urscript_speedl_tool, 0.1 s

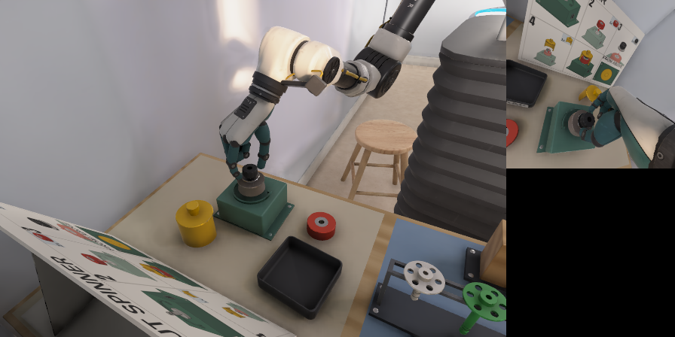R -35 365 469, 1 100 -1, -82 0 -57, 22, tips 15 21 125, 15 73 125, 6 43 71, -10 40 65, -22 40 57. Base. Camera 486, -5 61 79, 100 8 0

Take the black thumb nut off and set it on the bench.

speedl(in_tool([-0.009, 0.003, 0.001, 0.00, 0.05, 2.03]), a=5)
rq_move(196)
set_thumb([0.000, 0.000, 0.000])
set_index([0.000, 0.000, 0.000])
set_middle([0.000, 0.000, 0.000])
set_ring([0.001, -0.003, 0.011])
set_little([0.000, 0.000, 0.000])
set_base([0.000, 0.000, 0.00])
